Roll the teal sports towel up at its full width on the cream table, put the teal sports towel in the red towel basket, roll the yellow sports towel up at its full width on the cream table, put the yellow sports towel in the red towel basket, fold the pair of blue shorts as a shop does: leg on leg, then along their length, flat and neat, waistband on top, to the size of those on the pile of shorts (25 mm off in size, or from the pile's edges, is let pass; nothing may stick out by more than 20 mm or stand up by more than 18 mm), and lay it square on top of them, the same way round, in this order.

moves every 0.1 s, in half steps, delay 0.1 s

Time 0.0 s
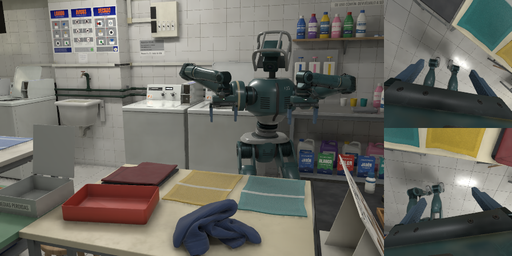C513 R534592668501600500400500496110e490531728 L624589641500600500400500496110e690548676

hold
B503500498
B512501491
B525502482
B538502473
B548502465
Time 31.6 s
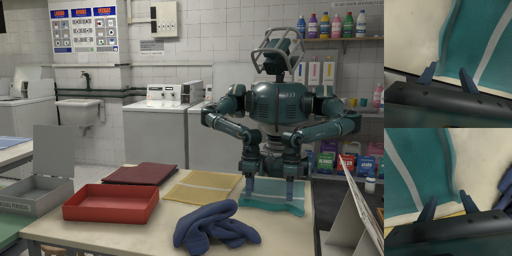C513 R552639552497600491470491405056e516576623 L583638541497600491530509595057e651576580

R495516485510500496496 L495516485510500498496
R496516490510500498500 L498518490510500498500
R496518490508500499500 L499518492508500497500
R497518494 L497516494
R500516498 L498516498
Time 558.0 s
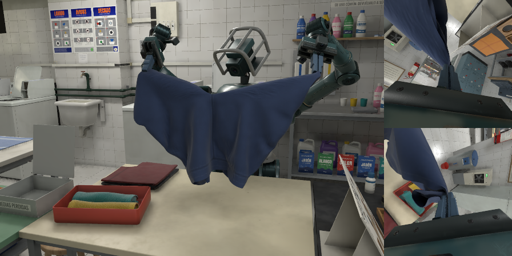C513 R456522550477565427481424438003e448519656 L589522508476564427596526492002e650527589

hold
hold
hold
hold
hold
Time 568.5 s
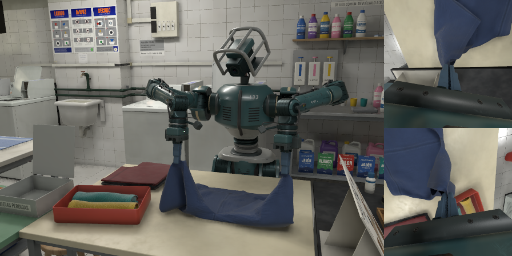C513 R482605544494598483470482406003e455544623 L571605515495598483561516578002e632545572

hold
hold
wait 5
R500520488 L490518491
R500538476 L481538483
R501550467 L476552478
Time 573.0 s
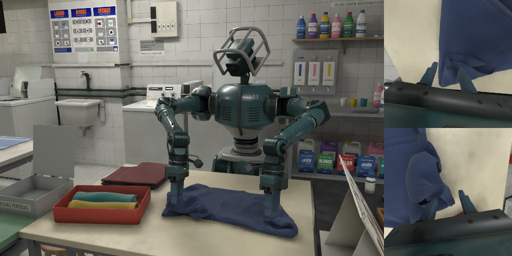C513 R483634528494598481470480407050e466563611 L558634505494598481559519579050e614563566

R504456512 L504458512504494499500
R504458512 L502458512504494501500
R504458512502500500500 L504456512502494502500
R506460511504500497500e499472506 L504460512502494500500
R503474508e501480504 L503474508
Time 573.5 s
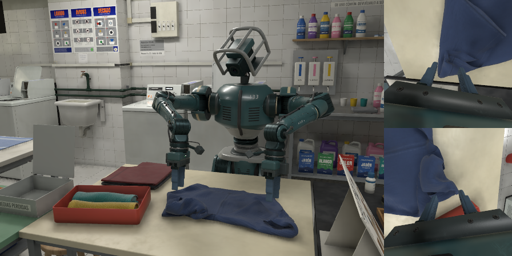C513 R484623532494598482470482406050e464557613 L559623508494598483555517582050e617556567

hold
hold
hold
hold
hold
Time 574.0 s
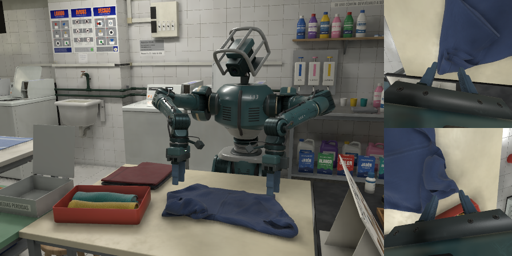C513 R484620533495599484470483406050e464554613 L559619509495599484553517583050e618554567

hold
hold
hold
R507502531502500500500 L507502527502496500500
R514504561504500499500 L513506555504492499500
R515504579506500499500 L518504570506492499500e544482509
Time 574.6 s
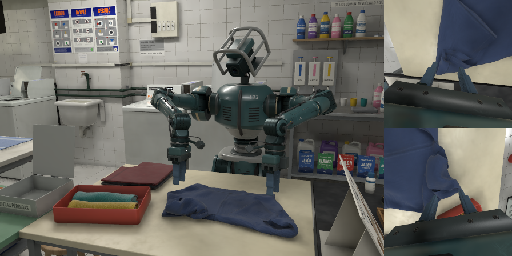C513 R486620539496599485470484406050e459553616 L561620514496599485551515585050e622553568

R517506576506500499500 L515504568506492501500e540478512
R517508576508500497500 L517506568508492501500
R517508576508500497500 L517508568508490499500
R517506578e471484533 L515506568506490499500
R517506578506500499500e473484533 L515506568506492499500
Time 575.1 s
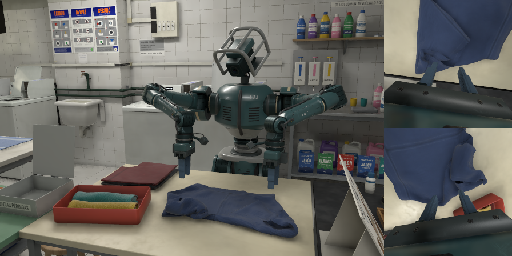C513 R489622557497599490470489405050e451550624 L565622530497599489545511589050e630549570

R517506576508500499500e475488533 L515506568508492499500
R517506576508500497500e477494530 L515506568508492499500
R517508576508500497500e475496533 L517506568506490499500
R517506576506500499500e479494530 L517504568506490499500
R517506576506500499500e481494530 L516508570508492499500
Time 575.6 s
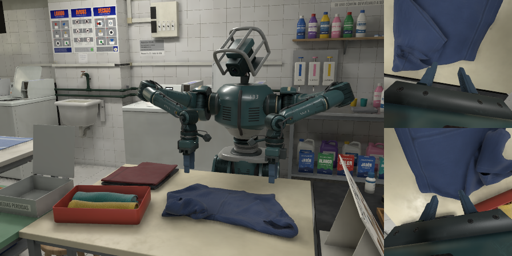C513 R493623579498600495470495405050e443547634 L570623550498600495537506593050e640547574

R517506576508500497500e481496530 L515506568508492499500
R516506574508500497500 L515506568506492499500
R516506570506500499500 L514506562506492499500
R510504545 L510504539
R503502518 L505500515502498500500
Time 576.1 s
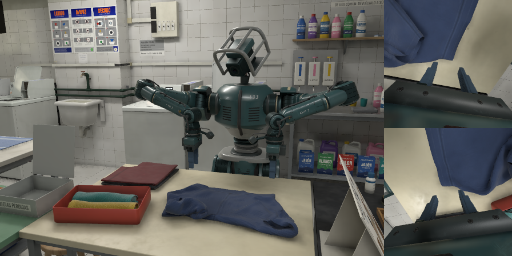C513 R497624596500600499469499405050e440546640 L573625565499600499531501595050e644547576

L500500502
hold
R500502500502500500497 L500504500502500500497
R502518502 L498518502502504500500
R503538504500498500495 L499536504500506500497e487508492
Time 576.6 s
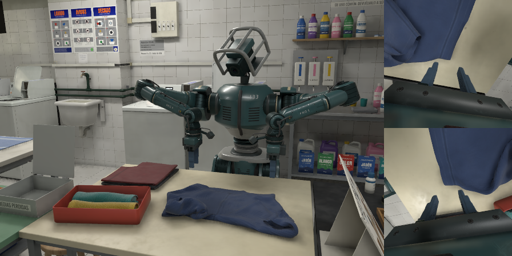C513 R497625597500600500469500405047e439546641 L573625566499600500531500595047e645547576

R505548505 L499546508500508500500
R505548505500500500497 L499546508500508500497
R505548503 L499546508500508500500
R503548504502500500497e507518483 L499546508500508500497
R503548506 L499548508500510498500
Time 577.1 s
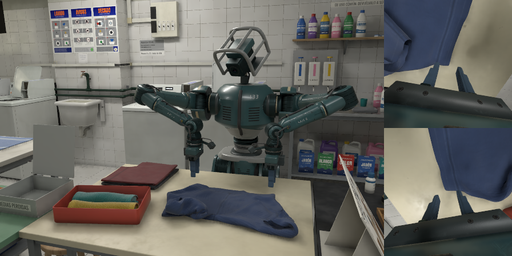C513 R498638598500600501470501405038e440552636 L573638568500600500538500593038e642552573

R503544506 L499544506500508498500
R502534502 L499534504500504500500
R500522500 L500522502
R500516500 L500516500
R500516500 L500516500
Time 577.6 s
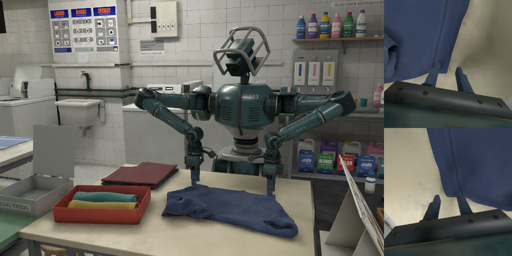C513 R499646599500600501470501405038e441556634 L573646569500600500541500591038e640556572

R500516500 L500516500e502520498
R500514500 L500514500e506526499
R500510500 L502510500
L500504500
hold
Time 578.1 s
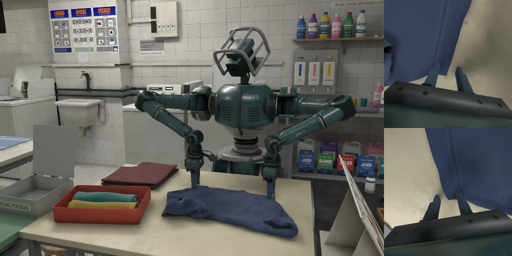C513 R499649599500600501470501405038e441558633 L573649569500600500541500591038e640560571

hold
R500502500500500500495 L500502500500500500495
R498502498500500500490 L500502500500500500490
hold
R500502498500502500496 L500502500502500500495
hold
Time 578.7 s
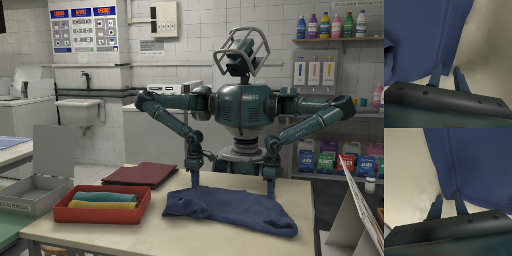C513 R499649599500600500470501405028e441558633 L573649569500600500541500591028e640560571

R500502498500500500495 L500504500502500500496
hold
R498502498500500500495 L500504500500502500495
L500504498
R500502498502500500495 L500504498500500500494
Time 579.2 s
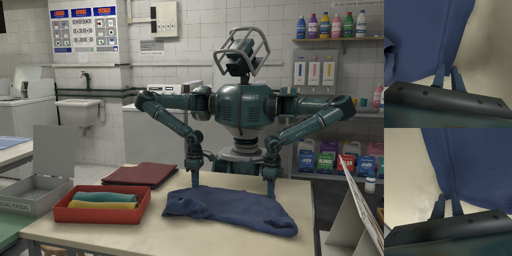C513 R499649598500600500470500405015e441558633 L573649569500600500542500591016e640560571

R500502498 L500504498
R500502498500500500497 L500504498502500500496
hold
R498502498500500500495 L499504496
hold
